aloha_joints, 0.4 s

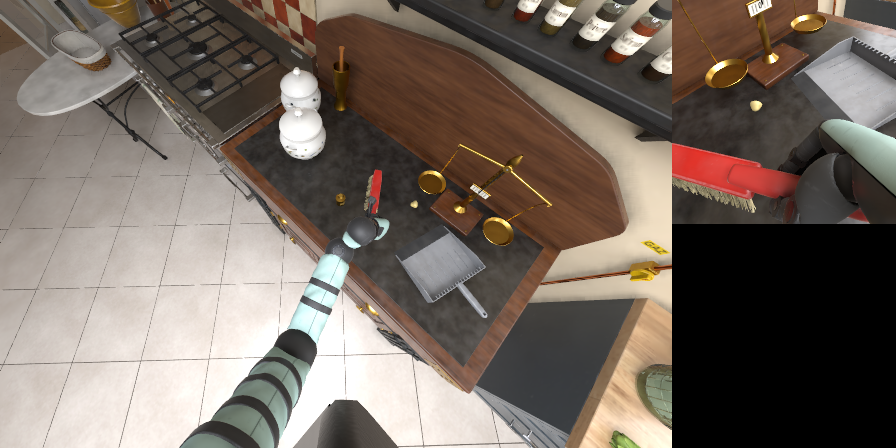R joints -21 13 88 23 -68 73, 552 179 124, 29 62 -73, 51 -74 -43, 0, tips 14 36 123, 21 56 126, 5 45 121, -11 47 122, -29 49 109. Torso joints 516. Base. Camera 239 40 865, 26 26 -93, 71 -70 0
[-0.369, 0.229, 1.532, 0.397, -1.180, 1.268, 0.00, 0.014, 0.036, 0.123, 0.021, 0.056, 0.126, 0.005, 0.045, 0.121, -0.011, 0.047, 0.122, -0.029, 0.049, 0.109, 0.516, 0.000, 0.000, 0.000]

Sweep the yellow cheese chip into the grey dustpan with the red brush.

[-0.457, 0.345, 1.322, 0.715, -1.118, 1.349, 0.00, 0.020, 0.069, 0.107, 0.019, 0.026, 0.112, 0.005, 0.044, 0.120, -0.011, 0.048, 0.122, -0.031, 0.049, 0.108, 0.516, 0.000, 0.000, 0.000]
